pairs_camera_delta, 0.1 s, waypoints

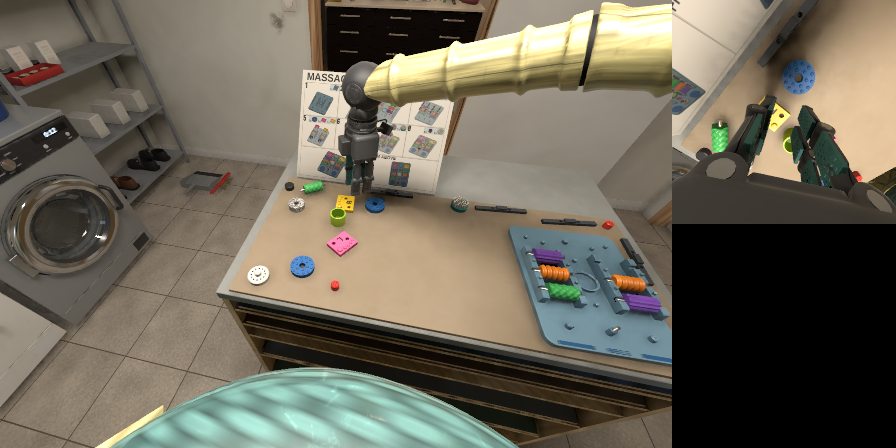R 56 -105 706, 1 69 72, 28 69 -66, 32. Camera 537, 0 -69 -73

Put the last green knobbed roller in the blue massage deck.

position x=-96 y=-31 z=+35 rotation rx=+0.5 ry=-0.5 rz=+0.0
